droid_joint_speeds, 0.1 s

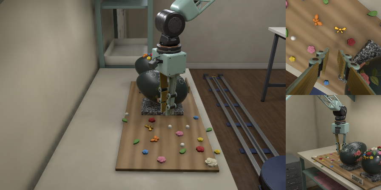R joints -22 52 75 0 53 -7, 904 345 955, -1 0 -100, 48 -88 0, 27. Torso joints 149. Base. Camera 965 1257 1446, 4 -90 -43, -100 -4 -1

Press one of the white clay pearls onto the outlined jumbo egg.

[0.17, 0.26, -0.64, 0.04, 0.37, -0.35, 0.85, 0.000, 0.000, 0.000, 0.00]
